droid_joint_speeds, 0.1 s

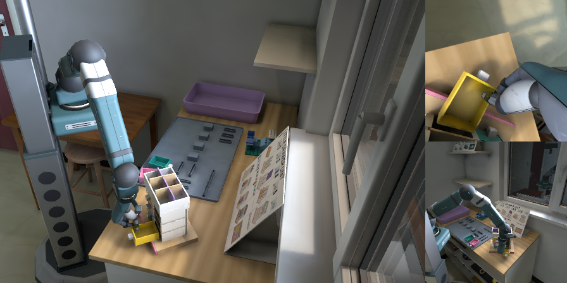R joints 81 52 94 46 109, 169 -489 53, 57 6 -82, -81 25 -54, 0, tips 33 53 119, 20 51 123, 6 41 64. Torso joints 656. Base. Camera 49 -1319 948, 34 75 -56, 92 -38 5

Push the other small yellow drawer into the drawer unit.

[0.00, 0.00, 0.00, 0.00, 0.00, 1.00, 0.000, 0.000, 0.000, 0.000, 0.000, 0.000, 0.000, 0.000, 0.000, 0.000, 0.000, 0.000, 0.00]
